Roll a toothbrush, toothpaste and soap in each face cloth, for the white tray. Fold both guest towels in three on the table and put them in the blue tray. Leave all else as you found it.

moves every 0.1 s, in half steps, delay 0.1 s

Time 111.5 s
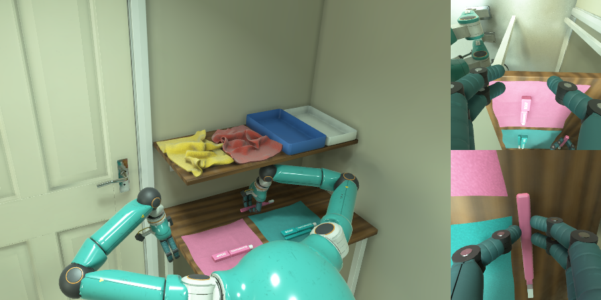C526 R536746617478592533456461581010t500486645i512513646m488513646e624697590 L463727526522597513454498589049t500534645i512468647m488468647e409699461

R459498424
R459498424497500501500
R459498424497502501500
R458500426e440502515
R459500424499502502500e436498513
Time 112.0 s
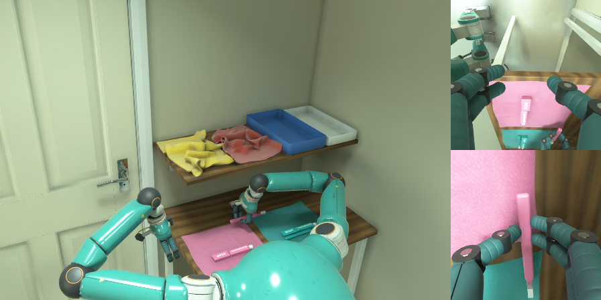C526 R525745597477592532458461582010t500486645i512513646m488513646e612700594 L463727526522597513454498589049t500534645i512468647m488468647e409699462

R460500423496502502500
R470500414496500500500
R476500407497500498500
R478500403496502495500
R478502403496502495500
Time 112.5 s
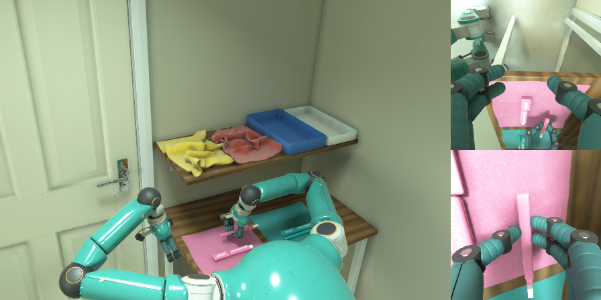C526 R516746574477592531459462583010t500486645i512513646m488513646e594700597 L463727526522597513454498589049t500534645i512468647m488468647e409699461

R481502403496500495500e405488488
R481500407496500495500e411464482
R488502423490500489500e426470479
R494506443486500485500e450492486
R500510469485500486500e475506492
